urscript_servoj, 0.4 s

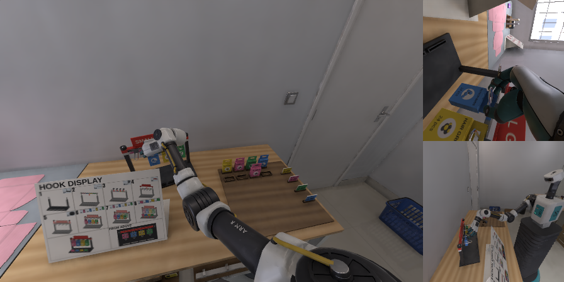R joints 55 -6 62 33 -70 -101, 744 -83 201, 75 -2 -66, 2 100 0, 30, tips 15 24 124, 24 69 125, 6 69 125, -10 40 66, -22 39 60. Torso joints 371. Base. Head -31 33. Camera 82 -48 672, 71 -43 -56, -51 -86 1
servoj([0.9570, -0.0961, 1.0894, 0.5715, -1.2150, -1.7663])
rq_move(174)
set_thumb([0.015, 0.024, 0.124])
set_index([0.024, 0.069, 0.125])
set_middle([0.006, 0.069, 0.125])
set_ring([-0.010, 0.040, 0.066])
set_little([-0.022, 0.039, 0.060])
set_torso([0.371])
set_base([0.000, 0.000, 0.0000])
set_head([-0.5379, 0.5679])

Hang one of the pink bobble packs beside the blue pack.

servoj([0.9423, -0.0995, 1.1370, 0.5618, -1.2433, -1.7469])
rq_move(165)
set_thumb([0.015, 0.018, 0.124])
set_index([0.024, 0.075, 0.125])
set_middle([0.006, 0.075, 0.125])
set_ring([-0.010, 0.040, 0.067])
set_little([-0.021, 0.039, 0.060])
set_base([0.000, 0.000, 0.0001])
